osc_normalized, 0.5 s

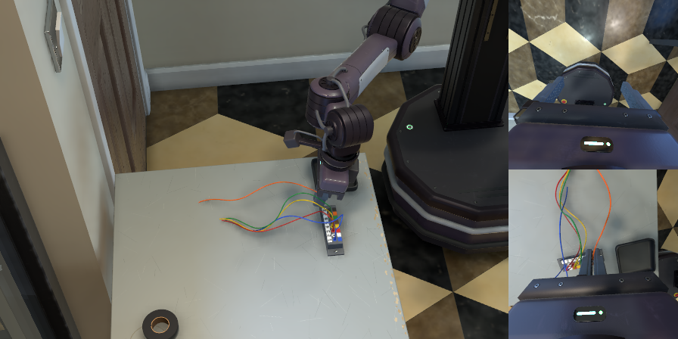R 578 -569 815, -3 -20 -98, -99 15 0, 3. L 373 -40 729, 0 0 -100, 0 -100 0, 110. Camera 1498 -744 2027, -64 4 -77, 9 100 -3

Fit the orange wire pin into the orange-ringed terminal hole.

[-0.005, 0.057, 0.016, 0.009, -0.001, -0.542, 0.92, 0.000, -0.001, 0.000, 0.000, 0.000, 0.000, -1.00]
